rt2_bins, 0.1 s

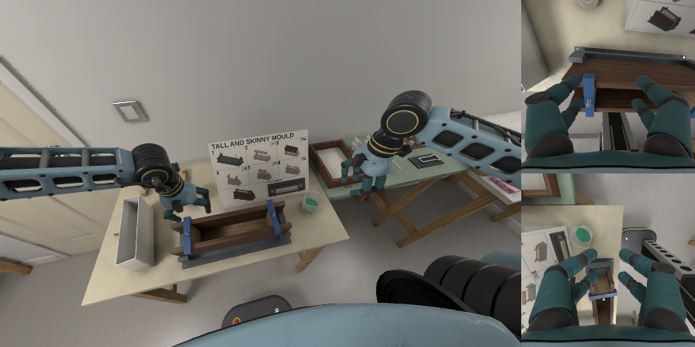R 349 -346 1177, 0 1 -100, -100 0 0, 28, tips 19 -22 131, 19 22 131, -19 22 131, -19 -22 131. L 421 123 1102, 9 -6 -99, 6 -100 7, 72, tips 19 44 131, 19 -44 131, -19 -44 131, -19 44 131. Base. Head -13 50. Camera 128 -19 1575, 62 -15 -77, -23 -97 0

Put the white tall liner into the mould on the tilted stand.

0 128 128 128 128 128 128 191 128 128 128 128 128 128 128 128 128 128 128 128 133 148 128 129 130 130 91 128 128 128 128 128 128 128 128 128 128 128 128 128 128 128 128 128
